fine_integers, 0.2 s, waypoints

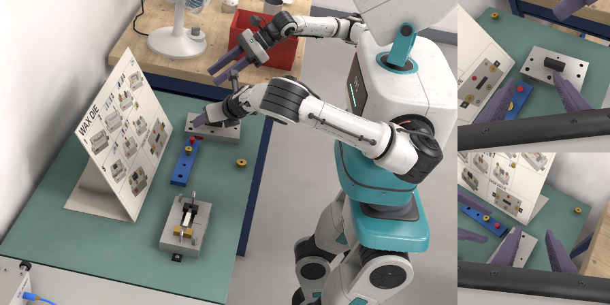R 486 -315 176, 72 26 -64, 34 -94 0, 48. L 488 -177 108, 33 -59 -73, -87 -49 0, 76. Base. Camera 513 1241 1150, -5 -77 -63, -99 -3 13
48598,-31458,17558,-26806,-4694,-12450,4760,48766,-17656,10767,22665,-13269,8872,7602,0,0,0

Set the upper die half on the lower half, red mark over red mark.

48600,-31418,17562,-26803,-4703,-12453,4760,48603,-18328,10667,22211,-13796,8695,7601,10,0,0
